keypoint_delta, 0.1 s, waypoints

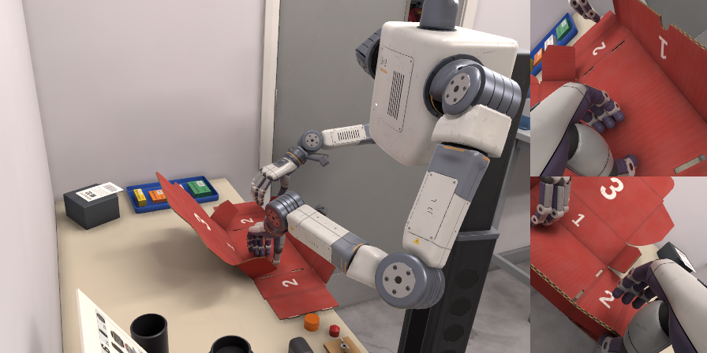R 37 654 1275, -24 96 -16, -80 -29 -53, 47, tips 15 15 124, 21 78 126, 4 78 125, -12 79 122, -28 80 109. L 41 693 1031, -1 100 0, 36 0 -93, 44, tips 15 -19 124, 21 -78 125, 4 -77 125, -12 -78 121, -27 -80 109. Base. Camera 710, 2 41 91, 100 -4 0

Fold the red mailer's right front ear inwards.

R452503468512498508516509513t501501500i499501500m500500500r500500500l500500500 L501513496503500494500501503t500502501i500502500m500500500r500501500l500500500 B500501500
